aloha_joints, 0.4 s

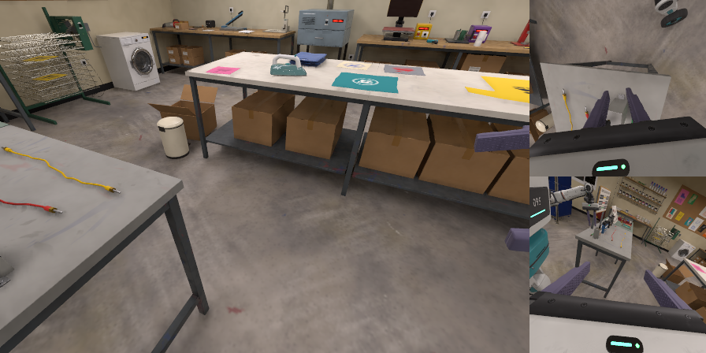R joints 22 51 26 117 -60 91 -42, 384 -240 325, 30 90 -33, 94 -23 23, 128. L joints -31 69 63 112 -95 107 -94, 336 524 162, 29 -7 -95, -94 14 -30, 39. Torso joints 365. Base. Camera 157 6 488, 80 6 -60, 7 -100 0
[-0.535, 1.202, 1.094, 1.951, -1.650, 1.863, -1.635, 0.31, 0.378, 0.899, 0.446, 2.039, -1.044, 1.582, -0.737, 1.00, 0.365, 0.000, 0.000, 0.000]

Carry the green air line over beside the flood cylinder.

[-0.719, 1.130, 1.112, 2.027, -1.946, 1.751, -1.832, 0.18, 0.378, 0.898, 0.445, 2.039, -1.045, 1.582, -0.736, 1.00, 0.365, 0.000, 0.000, 0.000]
